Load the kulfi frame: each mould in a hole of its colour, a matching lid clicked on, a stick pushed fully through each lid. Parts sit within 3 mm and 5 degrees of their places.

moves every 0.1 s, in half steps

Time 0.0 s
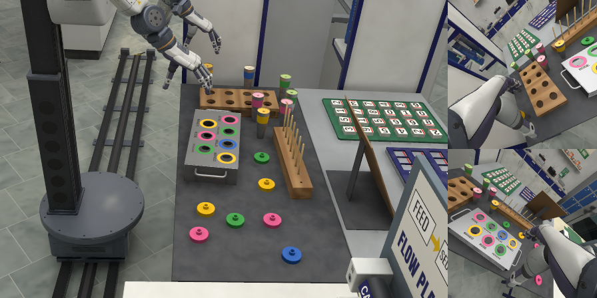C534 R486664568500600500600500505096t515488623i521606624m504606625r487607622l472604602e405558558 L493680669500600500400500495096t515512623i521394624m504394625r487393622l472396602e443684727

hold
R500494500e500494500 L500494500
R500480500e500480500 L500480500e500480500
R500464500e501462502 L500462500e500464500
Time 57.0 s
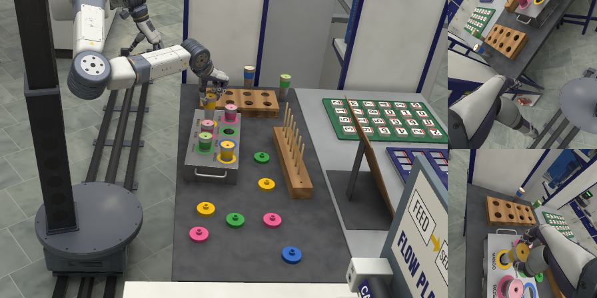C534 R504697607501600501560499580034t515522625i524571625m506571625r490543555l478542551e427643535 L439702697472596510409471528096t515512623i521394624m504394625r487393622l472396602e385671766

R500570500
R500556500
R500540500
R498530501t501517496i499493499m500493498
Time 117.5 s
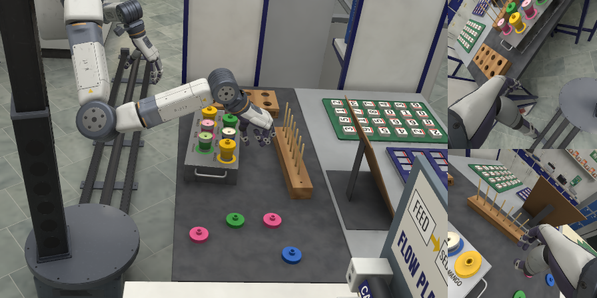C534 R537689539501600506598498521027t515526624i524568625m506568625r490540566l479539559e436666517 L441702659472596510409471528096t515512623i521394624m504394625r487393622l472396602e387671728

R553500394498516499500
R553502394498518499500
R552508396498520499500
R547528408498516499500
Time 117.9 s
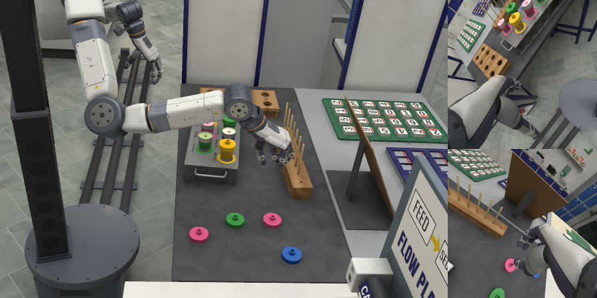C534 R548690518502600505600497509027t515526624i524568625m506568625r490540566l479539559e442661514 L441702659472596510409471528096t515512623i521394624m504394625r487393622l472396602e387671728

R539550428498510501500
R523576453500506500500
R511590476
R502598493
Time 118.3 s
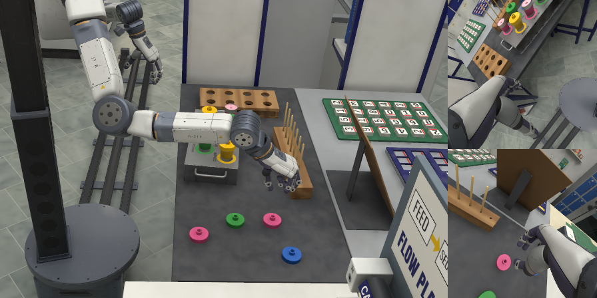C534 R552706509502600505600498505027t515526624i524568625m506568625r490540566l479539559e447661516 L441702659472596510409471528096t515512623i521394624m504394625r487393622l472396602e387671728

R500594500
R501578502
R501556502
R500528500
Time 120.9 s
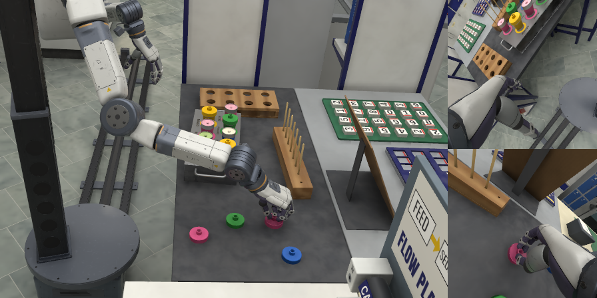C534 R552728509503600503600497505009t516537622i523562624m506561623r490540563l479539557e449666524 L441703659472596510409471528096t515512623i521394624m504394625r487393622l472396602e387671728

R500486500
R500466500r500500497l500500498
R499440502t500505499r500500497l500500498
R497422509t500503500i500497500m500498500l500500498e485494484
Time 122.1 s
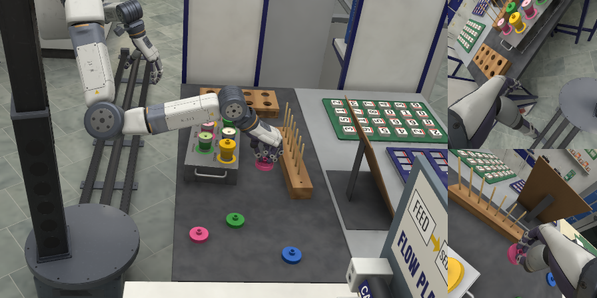C534 R543700540503600504599497515007t516537623i524560625m506559624r490542556l478541551e439669522 L441702659472596510409471528096t515512623i521394624m504394625r487393622l472396602e387671728

R470476607501490502500r499501499
R470476607501490502500
R471476609502490499500
R471476609502490499500
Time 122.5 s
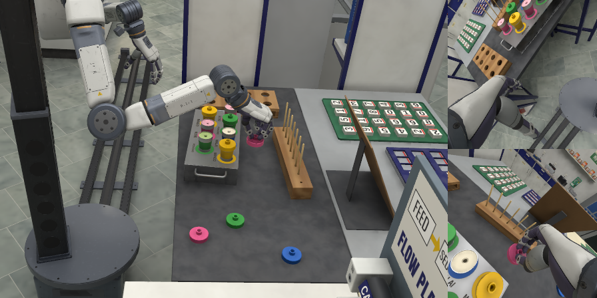C534 R537695561503600504598497522007t516537623i524560625m506559624r489543555l478542550e439672527 L441702659472596510409471528096t515512623i521394624m504394625r487393622l472396602e387671728

R470474607500490500500
R469474606501488502500e517518543
R469474610501488502500
R468476608500490500500
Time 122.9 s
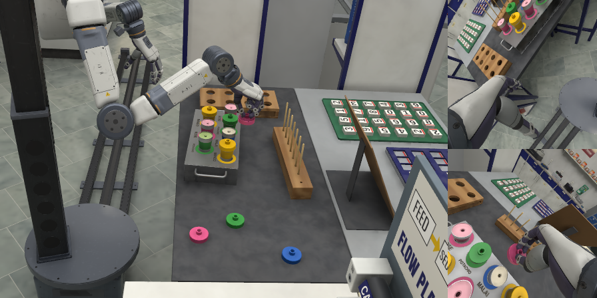C534 R531690583502600504596497529007t516537623i524560625m506559624r489543555l478542550e442676535 L441702659472596510409471528096t515512623i521394624m504394625r487393622l472396602e387671728

R470476607500490500500
R470476607500490500500
R470478607501488502500
R469484606502486501500
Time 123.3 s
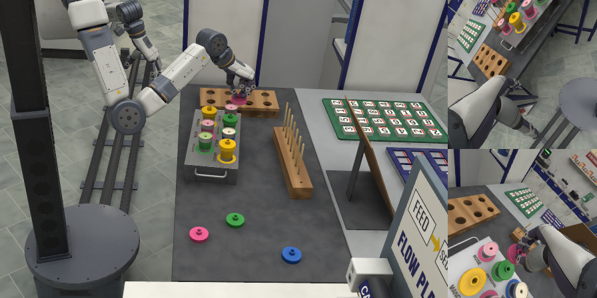C534 R525685604501600504593497536007t516537623i524560625m506559624r489543555l478542550e447678545 L441702659472596510409471528096t515512623i521394624m504394625r487393622l472396602e387671728

R474512587
R482540564500496500500
R488552537
R494544514
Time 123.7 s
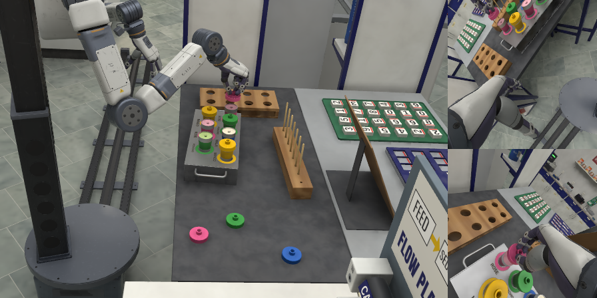C534 R522692616501600504592498539007t516537623i524560625m506559624r489543555l478542550e446681553 L441702659472596510409471528096t515512623i521394624m504394625r487393622l472396602e387671728

R500526500
hold
hold
hold
Rt503510496
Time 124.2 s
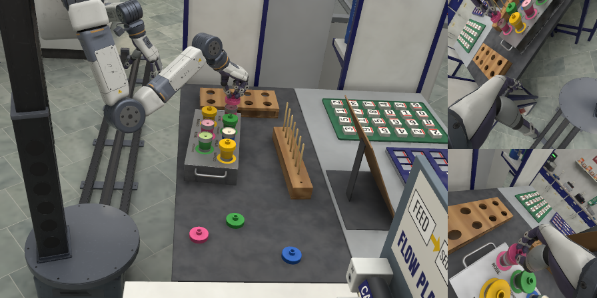C534 R522694616501600504592497539007t516537623i524560625m506559624r489543555l478542550e444681552 L441702659472596510409471528096t515512623i521394624m504394625r487393622l472396602e387671728

R500500500
hold
hold
R496510499499500498500
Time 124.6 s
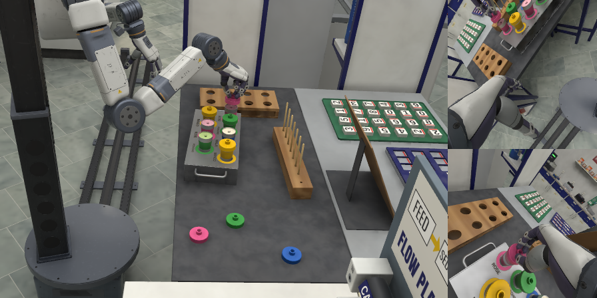C534 R522694616501600504592497539007t517537623i524560625m506559624r489543555l478542550e444681552 L441702659472596510409471528096t515512623i521394624m504394625r487393622l472396602e387671728

R494522500501500496500
R495528497
R498526499
R499528498
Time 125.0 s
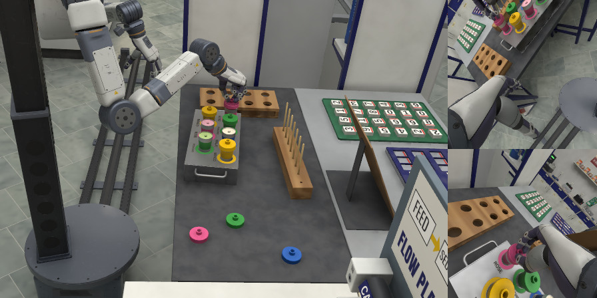C534 R521699615503600505592496539007t517537623i524560625m506559624r489543555l478542550e441682551 L441702659472596510409471528096t515512623i521394624m504394625r487393622l472396602e387671728

R500528500
R500528500
R500530500t501510497i498493498
R500540500
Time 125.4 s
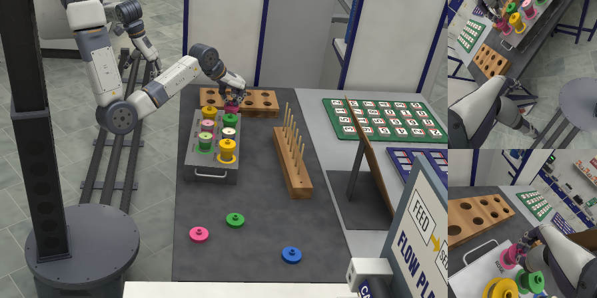C534 R521702616504600505592494539007t517537622i524560625m506558624r489543555l478542550e440682551 L440702659473596510409471528096t515512623i521394624m504394625r487393622l472396602e387671728

R500546500t499510498i499494499
R500548500
R502546499
R502532501
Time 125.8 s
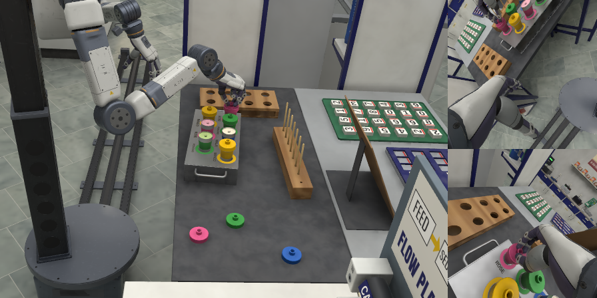C534 R521702615505600506592493539007t517538622i524561625m506559624r489543555l478542550e439682551 L439702659473596510408471528096t515512623i521394624m504394625r487393622l472396602e387671728

R502514501
R502498501
R500484500
R500482500
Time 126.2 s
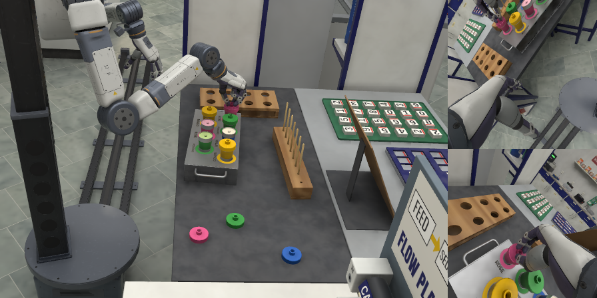C534 R521701616502600505592496539007t516537624i524560625m506559624r489543555l478542550e440682551 L441703659472596510409471528096t515512623i521394624m504394625r487393622l472396602e387671728

hold
R498494501t502511496
hold
hold
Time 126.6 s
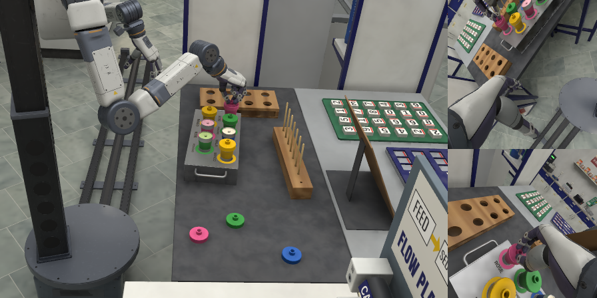C534 R521699616503600505592495539007t515537623i524560626m506559624r489543555l478542550e441682551 L441702659472596510409471528096t515512623i521394624m504394625r487393622l472396602e387671728

hold
hold
hold
hold
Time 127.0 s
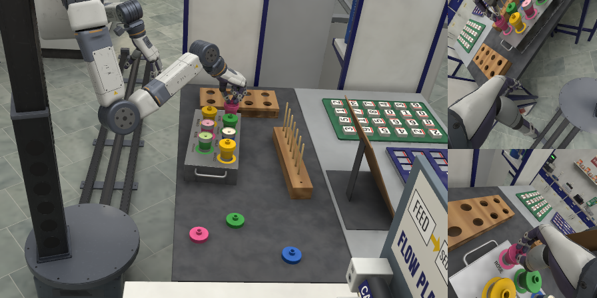C534 R521699616503600505592495539007t516538623i524560626m506559624r489543555l478542550e441682551 L441702659472596510409471528096t515512623i521394624m504394625r487393622l472396602e387671728

R500504500t503510496
R500508500
R500510500
R500510500t502508497i499495498
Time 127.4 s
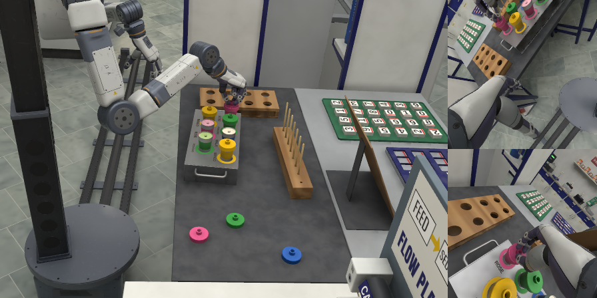C534 R521701616503600505592496539007t517537623i524560626m506559624r489543555l478542550e440682551 L441702659472596510409471528096t515512623i521394624m504394625r487393622l472396602e387671728

Rt500503499i500498499m500499499
Rt500499500i500501500m500501500
Rt500497500i500503500m500504500
Rt500495500i500505500m500505500
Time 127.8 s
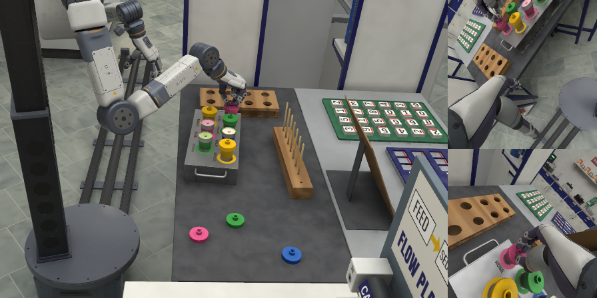C534 R521701616503600505592495539010t516535623i524561626m506560624r489543555l478542550e440682551 L441702659472596510409471528096t515512623i521394624m504394625r487393622l472396602e387671728

Rt499491501i499508500m500508501r500500503l501499504
Ri499505500m500505501r500499504l500499503
Rr500498507l501498506
R500498500r500499503l500499503
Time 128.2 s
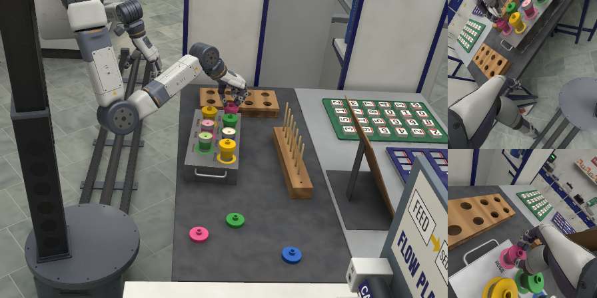C534 R521701616503600505592495539025t516527624i523568626m506567625r490541560l478540554e440682551 L441702659472596510409471528096t515512623i521394624m504394625r487393622l472396602e387671728

R500484500r500500502
R499466496r500500502l500500502
R500448481
R502440460
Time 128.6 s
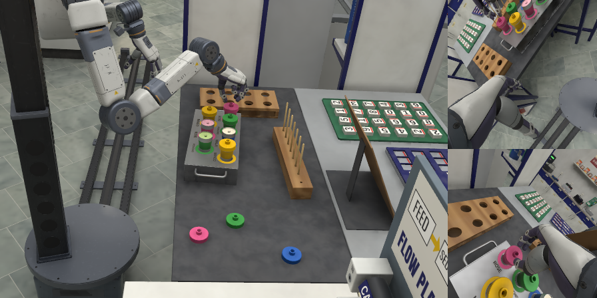C534 R521696614503600505592495539026t515527624i523568625m506567625r490541563l478539557e442681551 L441702659472596510409471528096t515512623i521394624m504394625r487393622l472396602e387671728

R506456425500504500500r500500502l501500502
R506480398r500500502
R506498381501506502500
R505500379501506502500
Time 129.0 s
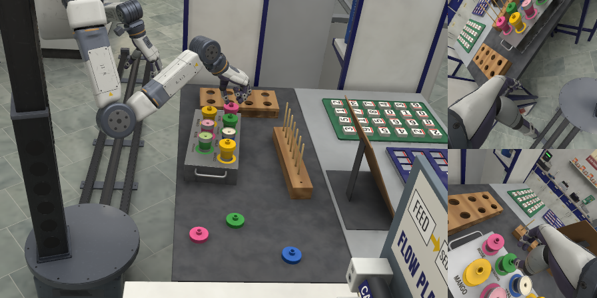C534 R522690596503600505593495537026t515527624i523568625m506567625r490541565l479539559e440678539 L441702659472596510409471528096t515512623i521394624m504394625r487393622l472396602e387671728

R505500379500506500500r500499501
R506498381498506501500
R507498379498506501500e463474440
R507500381500506500500
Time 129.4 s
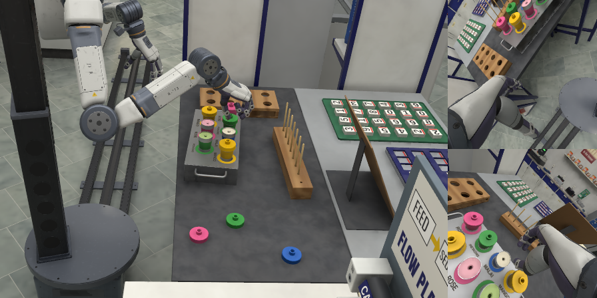C534 R523689572503600504594496533026t515527624i523568625m506567625r490540566l479539559e432673525 L441702659472596510409471528096t515512623i521394624m504394625r487393622l472396602e387671728

R507502381501506502500
R507500381501506502500
R507498381500506500500
R506500381500506500500
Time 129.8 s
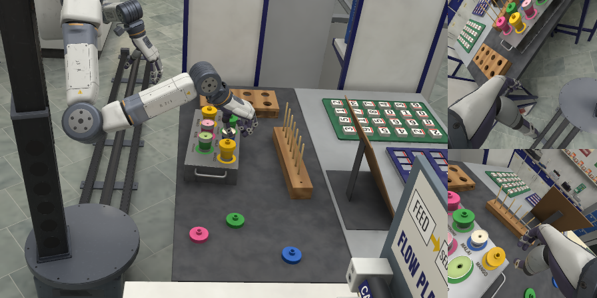C534 R525689549502600505596496529026t515527624i523568625m506567625r490540566l479539559e426667516 L441702659472596510409471528096t515512623i521394624m504394625r487393622l472396602e387671728

R505500379498506501500
R506500381498506501500
R506502381500506500500e492482481
R507510385500506500500
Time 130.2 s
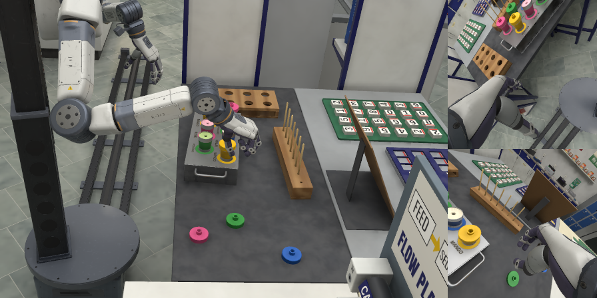C534 R525689525502600505597497525026t515527624i523568625m506567625r490540566l479539559e422662510 L441702659472596510409471528096t515512623i521394624m504394625r487393622l472396602e387671728

R507530400
R505552419498504501500
R501574449
R502588472
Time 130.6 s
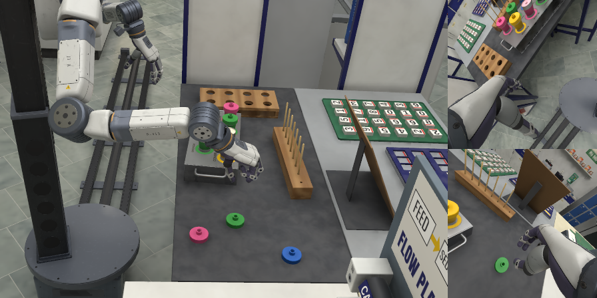C534 R526698508502600505597497522026t515527624i523568625m506567625r490540566l479539559e422662510 L441702659472596510409471528096t515512623i521394624m504394625r487393622l472396602e387671728

R501596491
R499594498
R499576502
R501554502
